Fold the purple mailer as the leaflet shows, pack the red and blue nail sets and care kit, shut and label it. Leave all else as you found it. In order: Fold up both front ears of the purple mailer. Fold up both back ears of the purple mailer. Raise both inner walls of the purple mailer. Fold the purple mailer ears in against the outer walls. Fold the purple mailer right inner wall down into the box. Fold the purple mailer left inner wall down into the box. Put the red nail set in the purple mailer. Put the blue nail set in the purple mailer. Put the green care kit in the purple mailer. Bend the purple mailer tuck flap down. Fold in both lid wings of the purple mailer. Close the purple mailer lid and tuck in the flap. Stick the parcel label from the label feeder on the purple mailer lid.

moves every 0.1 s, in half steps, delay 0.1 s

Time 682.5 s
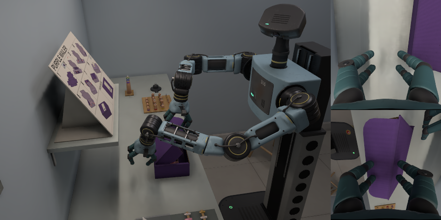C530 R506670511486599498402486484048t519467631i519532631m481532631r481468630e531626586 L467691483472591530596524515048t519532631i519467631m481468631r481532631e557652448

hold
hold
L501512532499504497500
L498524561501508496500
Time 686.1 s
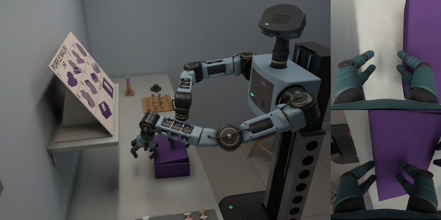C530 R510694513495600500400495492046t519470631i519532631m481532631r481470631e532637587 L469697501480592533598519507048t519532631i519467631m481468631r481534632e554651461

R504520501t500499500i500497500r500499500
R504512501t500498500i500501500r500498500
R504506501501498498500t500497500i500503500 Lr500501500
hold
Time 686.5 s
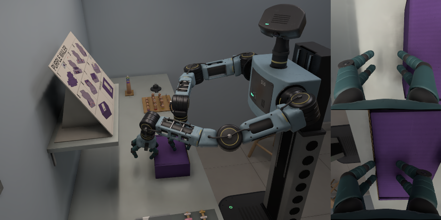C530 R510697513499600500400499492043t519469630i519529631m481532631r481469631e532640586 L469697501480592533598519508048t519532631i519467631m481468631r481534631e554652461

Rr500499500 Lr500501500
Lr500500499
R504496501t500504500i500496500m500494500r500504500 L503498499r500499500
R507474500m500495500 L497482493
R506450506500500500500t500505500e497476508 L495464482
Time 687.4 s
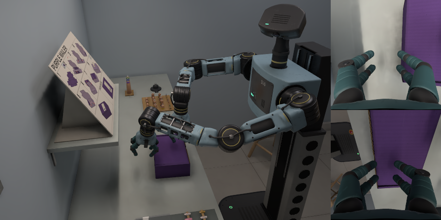C530 R509689517494600500401494492034t519474631i519525630m481524631r481475631e532635591 L470690496481593532598517508048t519532631i519467631m481468631r481533631e553649457

R425484630500504533500e531486613 L602446409485500483500e535512406
R423482633500504536500m500505501e539488612 L611452407481502481500e536506411
R424480634500504536500t500499500e547488607 L615458408478504479500e536488411
R424478634501504539500r500499500 L612466416478506476500e538470413
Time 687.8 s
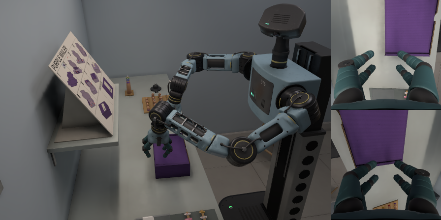C530 R494685541472596499404472495036t519473631i519526631m481526631r481474631e537632610 L487679479489597523599509507048t519532631i519467631m481468631r481532631e559652441

R423478636501504539500i500501500 L583480442483504482500e525466435
R423480636500504540500 L547490468
R423482636500504540500 L518498490497502493500
R422486635500504540500
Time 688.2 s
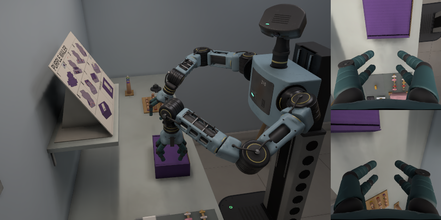C530 R481681564451587499413451497037t519473631i519527631m481527631r481473631e547631627 L500676470498599514600502505048t519532631i519467631m481468631r481532631e565648428

R422490635500504540500
R422494635500504540500
R423498636500504540500
R423500636500504540500
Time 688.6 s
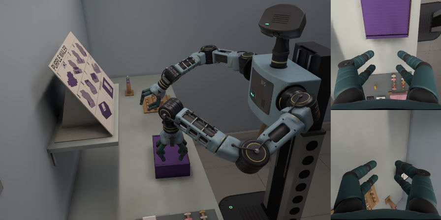C530 R466679587432573500427432499038t519473631i519527631m481527631r481473631e558632638 L500676470499599514600500504048t519532631i519467631m481468631r481532631e565648428

R422506635500504540500e532502521
R422512635500504540500
R422520635499504542500
R428526625500504540500
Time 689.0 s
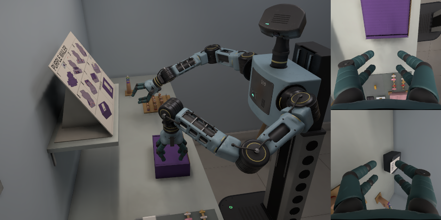C530 R452680611417556502444417501038t519473631i519527631m481527631r481473631e565633643 L500676470499599514600500504048t519532631i519467631m481468631r481532631e565648428

R450524587500502529500
hold
hold
hold
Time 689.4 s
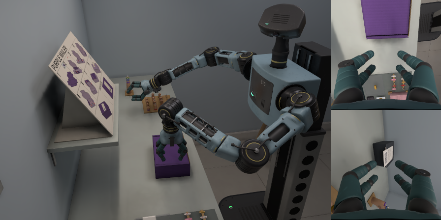C530 R444684625410542503458409501038t519473631i519527631m481527631r481473631e565636642 L500676470499599514600500504048t519532631i519467631m481468631r481532631e565648428

R501498498
hold
B502496502
B508485506
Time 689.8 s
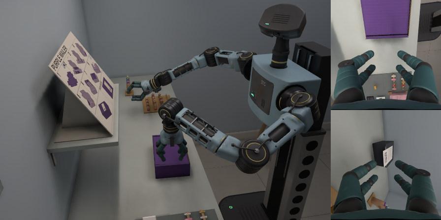C530 R444684625409542503458409501038t519473631i519527631m481527631r481473631e564637642 L500676470499599514600500504048t519532631i519467631m481468631r481532631e565648428

B515473511
B519466514
B518469513
B511480508
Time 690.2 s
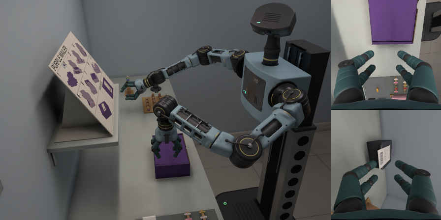C530 R432684629409542500458409500038t519473631i519527631m481527631r481473631e554637649 L494676476499599514600500507048t519532631i519467631m481468631r481532631e561648436

hold
hold
hold
hold
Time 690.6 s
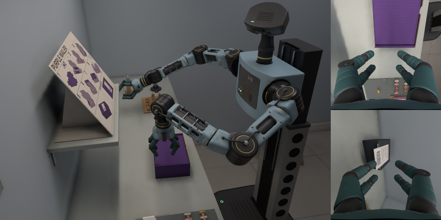C530 R430682630409542499458409499038t519473631i519527631m481527631r481473631e550637653 L493676477498599514600500508048t519532631i519467631m481468631r481532631e559648439

L494500506498500499500
L498500503
hold
hold
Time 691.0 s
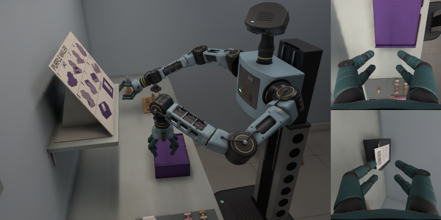C530 R429684630409542499458409500038t519473631i519527631m481527631r481473631e549637652 L492676478499599514600500508048t519532631i519467631m481468631r481532631e558647439

hold
hold
hold
R499524497
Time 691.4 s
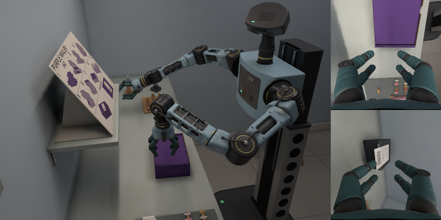C530 R430684630409542499458409500038t519473631i519527631m481527631r481473631e549637652 L493676478499599514600500508048t519532631i519467631m481468631r481532631e558648439

R495548497
R484560495
R473552497
R475536498
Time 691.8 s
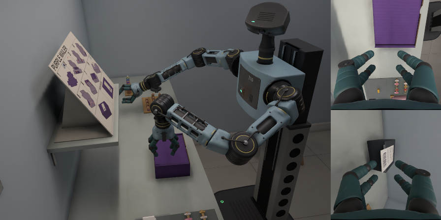C530 R428691630409542499458409500038t519473631i519527631m481527631r481473631e547640650 L493676478499599514600500508048t519532631i519467631m481468631r481532631e558648439

R482520498
hold
hold
hold
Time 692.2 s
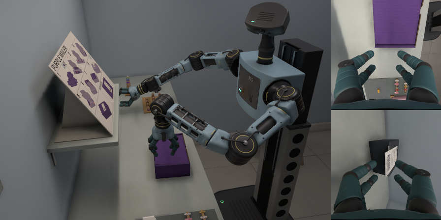C530 R424695630409542499458409500038t519473631i519527631m481527631r481473631e544643647 L493676478499599514600500508048t519532631i519467631m481468631r481532631e558648439

hold
hold
hold
R504496498
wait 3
R491502499t500505500i500495500m500495500r500506500
R481506500500498500500
R472508499t500505500i500495500m500495500
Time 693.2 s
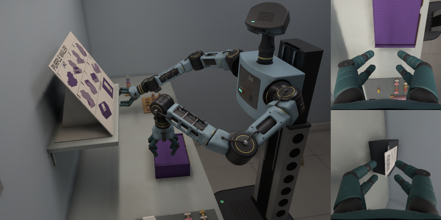C530 R424695630409542499458409500036t519474631i519527631m481527631r481474631e544643647 L493676478499599514600500508048t519532631i519467631m481468631r481532631e558648439

R472510499500498500500t500505500i500495500m500495500r500506500
R472510499500498500500t500505500i500495500m500495500r500506500
R474508500t500505500i500495500m500495500r500506500
R481504500500498500500t500505500i500495500m500495500r500506500
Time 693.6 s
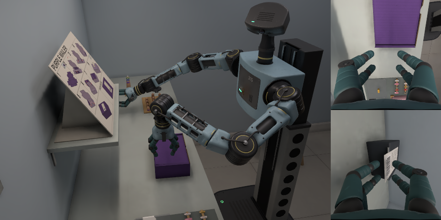C530 R419697630409542498458409499023t519480631i519520631m481521631r481481631e539645642 L492676478499599514600500508048t519532631i519467631m481468631r481532631e558648439

Rt500505500i500495500m500495500r500506500
Rt500505500i500495500m500495500r500506500
Rt500505500i500495500m500495500r500506500
Rt500505500i500495500m500495500r500506500
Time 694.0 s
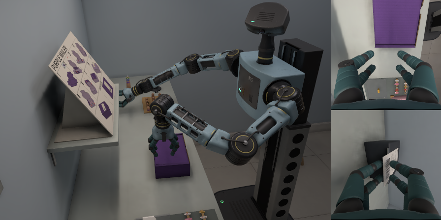C530 R416698630409542497458409499013t519486631i519516631m481516631r481487631e537645639 L492676478499599514600500508048t519532631i519467631m481468631r481532631e558648439

Rt500505500i500495500m500495500r500506500
Rt500505500i500495500m500495500r500505500
Rt500505500i500495500m500495500
Rt500501499i500498499m500498499r500502499
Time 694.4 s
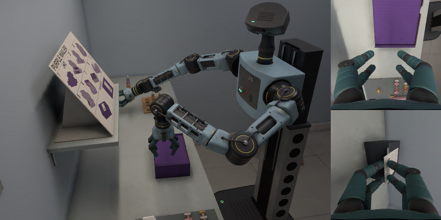C530 R416698630409542497458409499001t519492631i519510631m481510631r481494632e537645639 L493676478499599514600500508048t519532631i519467631m481468631r481532631e558648439

Rt500503498i500494497m500494497r500507497
Rt500505497i500491495m500491495r500510495
Ri500492496m500492496r500509496
R504498498t500504498
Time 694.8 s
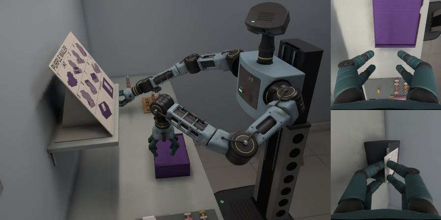C530 R416698630409542497458409499000t519494631i519509631m481509631r481494631e537645639 L492676478499599514600500508048t519532631i519467631m481468631r481532631e558648439

hold
R507488497 Lt500490500i500511500m500510500r500490500
R511472498 L501498496t500494500i500509499m500510499r500490499
R517446499 Lt500497500i500504500m500504500r500496500e499490497
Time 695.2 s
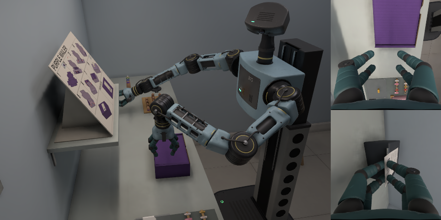C530 R416698630409542497458409499000t519494630i519509631m481509631r481495631e537645639 L492676478499599514600500508048t519532631i519468631m481468631r481532631e558648439

R526416500 Lt500496500i500504500m500505500r500495500
R539402499 Lt500491498i500512497m500512497r500488497
R555406496 Lt500496500i500503500m500503500r500497500
R577428476501498503500 Lt500493498i500511497m500511497r500488497
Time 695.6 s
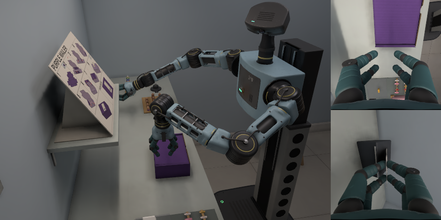C530 R419686630409542497458409499000t519495630i519508630m481509631r481496631e541637645 L492676477499599514600500508029t519523631i519477630m481478631r481522631e559646439

R602454447 Lt500502501i500497501m500496501r500504501
R615476415501496506500
R616486392498496506500 Li500495502
R609492377498496506500 Lm500497501
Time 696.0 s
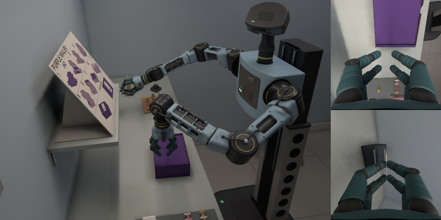C530 R435677623409541497459409498000t519495630i519508630m481509631r481496631e552633655 L492676477499599514600500508023t519520630i519481630m481481630r481519630e559646439

R601494370e502502501
R599496366499498504500e486502493
R597496365
R596496364499496504500
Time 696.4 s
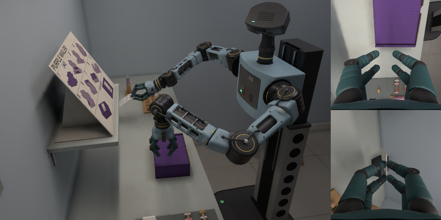C530 R452676602408539496461408498000t519495630i519508630m481509631r481496631e555633656 L492676477499599514600500508027t519522631i519478631m481478631r481522631e558646439

R592496362
R592498359
R592498359499498502500e420536429
R591498361e416542412
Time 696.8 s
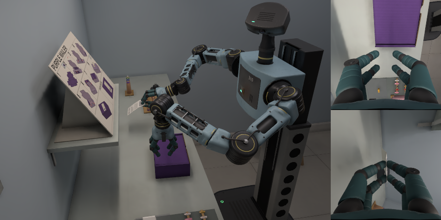C530 R468676579407537494463407497000t519495630i519508630m481509631r481496631e547637651 L492676477499599514600500508027t519522631i519478631m481478631r481522631e558646439

R590498363501498503500e416544395
R588500361501498503500e419548375
R588500361e429550360
R588498361e442548348
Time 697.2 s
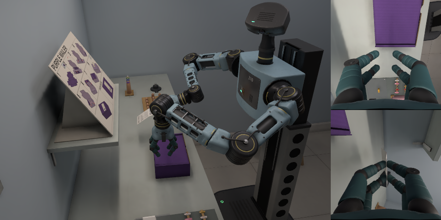C530 R482676555407536493464407497000t519495630i519508630m481509631r481496631e533644634 L492676477499599514600500508027t519522631i519478631m481478631r481522631e558646439

R588498361499500502500e457546338
R588498361e475542333
R588500361499498502500e493536331
R573498385
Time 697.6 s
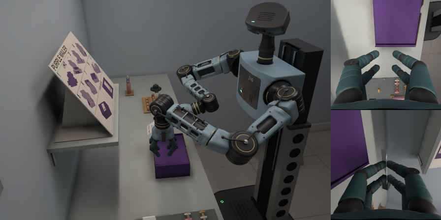C530 R497676532407535493465406497000t519495630i519508630m481509631r481496631e524652607 L492676477499599514600500508027t519522631i519478631m481478631r481522631e558646439

R547498428499498502500
hold
hold
hold
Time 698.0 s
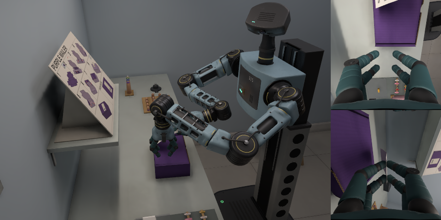C530 R506676516406534493466406497000t519495630i519508630m481509631r481496631e525656589 L492676477499599514600500508027t519522631i519478631m481478631r481522631e558646439

hold
R502498501
hold
R502498504
hold
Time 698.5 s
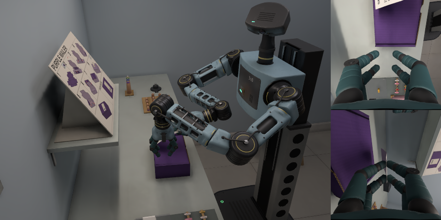C530 R506676516406534492466406497000t519495630i519508630m481509631r481496631e525656589 L492676477499599514600500508027t519522631i519478631m481478631r481522631e558646439

R499500504
R501500503t500502500i500494498m500492497
hold
hold
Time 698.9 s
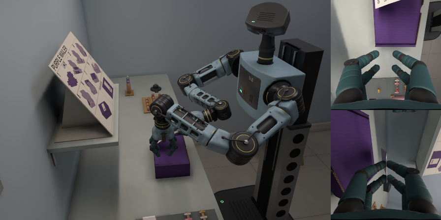C530 R506676517406534492466406497000t519495630i519508630m481509631r481496631e525656590 L492676477499599514600500508027t519522631i519478631m481478631r481522631e558646439

R499528502499500497500 L499500549497500501500e482486517
R497554501500498493500 L495502595e464484541
R499566502502498487500 L493506632496500499500e453488565
R504560505501500479500 L492512640493500500500e449494582
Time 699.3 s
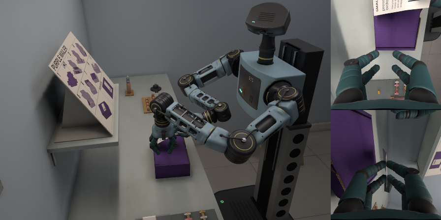C530 R506680516407535492465407497000t519495631i519508631m481508631r481496631e526657590 L492676483499599513600500508027t519522631i519478631m481478631r481522631e556645441

R509548504502500475500 L494522642493500500500
R515540503502500475500 L495530635491500499500
R515534503503500473500 L501546605490498501500
R515530503502500475500 L506560571487498501500
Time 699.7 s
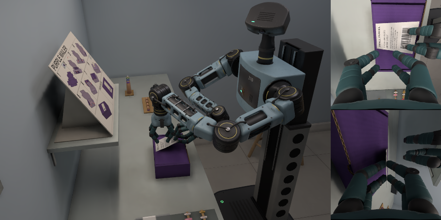C530 R507689517412547493453412496000t519495631i519508631m481508631r481496631e527661591 L490680506500600508600499508027t519522631i519478631m481478631r481522631e548644456

R511520502500500481500 L508570536488500500500
L509570515490500501500
L507558504
R503500499 L504542501497500501500
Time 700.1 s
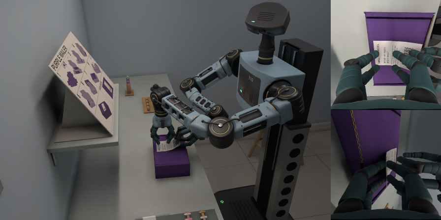C530 R508693517418557493443418495000t519495631i519508631m481508631r481496631e529663593 L491689515500600502600500509027t519522631i519478631m481478631r481522631e546648464

L503528499
L503520499
hold
hold
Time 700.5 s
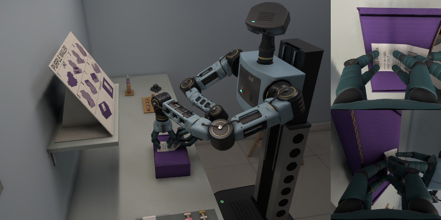C530 R508694517418558493443418495000t519494631i519508631m481508631r481495631e529663593 L491696516500600500600500509027t519522631i519478631m481478631r481522631e547650464

Rt500503498r500509495 Lm500499501
Li500498501
Li500497501
Li500497502m500498502
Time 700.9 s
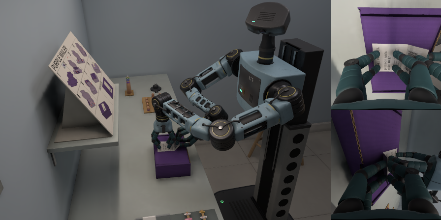C530 R508694517419558493443418495000t519494631i519507631m481508631r481495631e529663593 L491696516499600500600501509026t519522631i519480630m481479630r481522631e547650464

Rt500502499i500497499m500497498r500505498 Lm500497502
R504494501t500500501i500501500m500501500r500500501 Li500496502
Rt500498500i500502500m500502500r500498500 L503512499
R503494499t500496500i500504500m500504500r500496500 Li500495502m500496502
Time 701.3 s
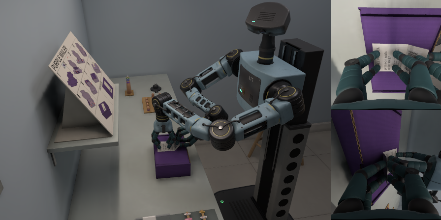C530 R509694517418558493443418496000t519493631i519508631m481508631r481493632e529663593 L491696516499600500600501509026t519522631i519480631m481480631r481522631e547650464

Rt500490499i500510500m500510500r500488499
Rt500483499i500514500m500513500r500482498
Rt500483499r500482498 Li500494502m500495502
Rt500487499i500511501m500510501r500486498
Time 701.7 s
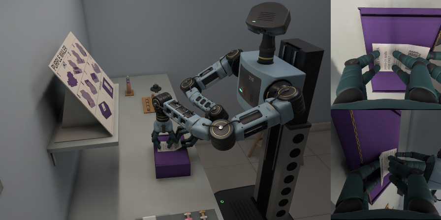C530 R509694517418557493443418495019t519480631i519515630m481515630r481481631e529663593 L491696516499600500600501509025t519522631i519480631m481480631r481522631e547650464

Ri500512501m500511501r500488498 Li500493502m500494502
Rt500492500i500514502m500513502 Li500492502m500493502
Rt500493501i500515502m500514502r500489500 Lt500502501r500501501
R506498502t500497501i500503502m500502502r500498501 Li500491502m500492502r500502501
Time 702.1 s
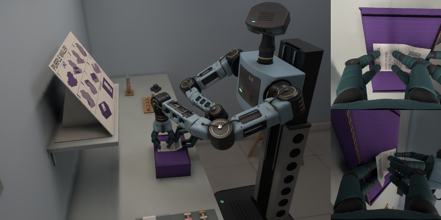C530 R508693517418557493443418495023t519476629i519516629m481516629r481478629e528663593 L491696516501600500600499509024t519521631i519481631m481481631r481521631e547650465

Rt500502501i500495500m500495500r500504501 Li500491502m500491502
R506498502t500503500r500506500 Lt500501500i500491502
R506498502i500495499 Li500491502m500491502r500502500
R507496500t500503500i500497500m500497500 Lr500501500
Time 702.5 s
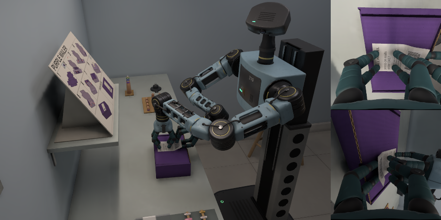C530 R509693517418557493443418495019t519478630i519513629m481513629r481480630e528663593 L492696516500600500600500509028t519523632i519478631m481478631r481522631e547650464

R507496500t500499501i500511502m500511502r500496501 Lt500499499
R509496501i500511502m500511502r500495501 Lr500499499
R509496501t500498501r500495501
R509494501i500507501m500507501r500497500
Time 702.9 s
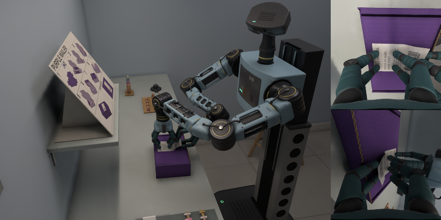C530 R510693517418557493443418495023t519478630i519517630m481517630r481478631e529663592 L492696516499600500600501509027t519522631i519478631m481478631r481522631e547650464

R509494501i500507501m500507501
R509496501i500507501m500508501 Lt500501501i500492503
R509496501i500507501 Lm500491503r500501501
R511496502i500507501m500507501
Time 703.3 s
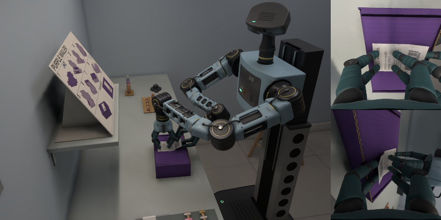C530 R510693517418557493443418495028t519477631i519521630m481521630r481475632e529663592 L491696516500600500600500509027t519522631i519478631m481479631r481521630e547650464

R512494500i500507502m500507502r500500499
Lm500491502r500501500
R504498501r500501499 Lr500501500
R502500501i500501501m500502500r500501500
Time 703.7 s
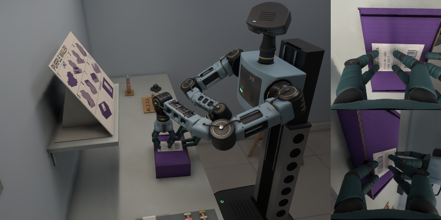C530 R512692517418557493443418495033t519477631i519526632m481526632r481475631e529663592 L492696516499600500600501509029t519522632i519477632m481477632r481522631e547650464

R503500502m500501500r500501500 Li500493501m500493501
R506500502i500499500m500499499
R509498501i500497499m500496499r500501500
R509498501i500496499 Li500494501
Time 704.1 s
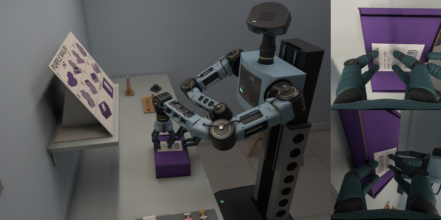C530 R513692517418557493443418495034t519477631i519527632m481527632r481476631e529664592 L492696516499600500600501509029t519522632i519477631m481477631r481523631e547650464

R512498500e496496495 Lr500499500
R513498502m500498500 Lm500494502
R513498502
hold
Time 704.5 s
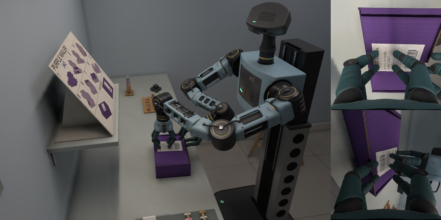C530 R515691518418557493443418496030t519477631i519524631m481524631r481477631e529663591 L491696516499600500600501509029t519522632i519477631m481477631r481522631e547650464

Li500495502
Lm500495502
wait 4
R498502499
Li500495502
hold
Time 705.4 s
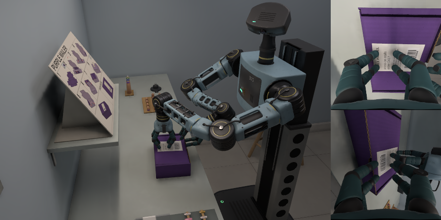C530 R516691518418557493443418496030t519477631i519523631m481523631r481477631e529664590 L491696516499600500600501509028t519522632i519477631m481477631r481522631e547650464

Lm500495501
Li500496501
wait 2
R516492523502500494500e490486515 L503508499
R530486546503500485500e466440523 L503504499
R527484580503500478500e462426554 L504498501m500496502
